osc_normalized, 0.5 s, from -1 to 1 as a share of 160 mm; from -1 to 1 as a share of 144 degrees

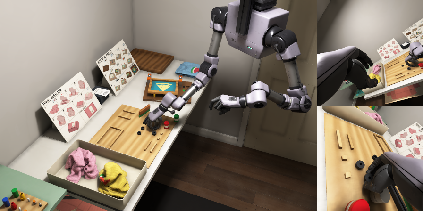R 500 -261 27, 0 0 -100, 97 -26 0, 23, tips 15 27 124, 22 65 126, 5 65 125, -11 40 60, -27 38 55. L 434 181 411, 35 -41 -84, -54 65 -54, 40, tips 15 -19 124, 23 -74 126, 5 -74 125, -11 -40 66, -27 -38 59. Base. Camera 1511 1119 1450, -49 -65 -59, -80 60 1

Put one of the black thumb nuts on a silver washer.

[-0.033, -0.023, 0.331, -0.003, 0.001, 0.097, 0.83, 0.000, 0.000, 0.000, 0.000, 0.000, 0.000, 0.000, 0.000, 0.000, -0.001, 0.008, -0.018, -0.001, 0.008, -0.013, 0.000, 0.000, 0.000, 0.000, 0.000, 0.000, 0.17, 0.000, 0.000, 0.000, 0.000, 0.000, 0.000, 0.000, 0.000, 0.000, 0.000, 0.000, 0.000, 0.000, 0.000, 0.000, 0.000, 0.000, 0.000]
